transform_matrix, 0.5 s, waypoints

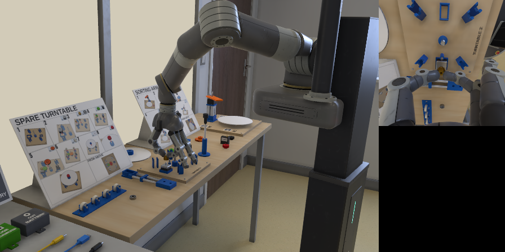R 464 232 875, 1 0 -100, -98 -21 -1, 6, tips 0 -17 159, 30 105 172, 0 12 160, -30 99 175. Base. Camera -429 1189 1356, 61 -75 -27, -77 -64 3
matrix: 0.209 -0.978 0.011 0.464 -0.978 -0.209 0.005 0.232 -0.002 -0.011 -1.000 0.875; gripper: 0.006; thumb: 0.000 -0.017 0.159; index: 0.030 0.105 0.172; middle: 0.000 0.012 0.160; ring: -0.030 0.099 0.175
base: 0.000 0.000 0.000

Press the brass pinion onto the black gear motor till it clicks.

matrix: 0.209 -0.978 0.010 0.463 -0.978 -0.209 0.005 0.232 -0.003 -0.011 -1.000 0.869; gripper: 0.000; thumb: 0.000 -0.010 0.155; index: 0.030 0.108 0.170; middle: 0.000 0.002 0.155
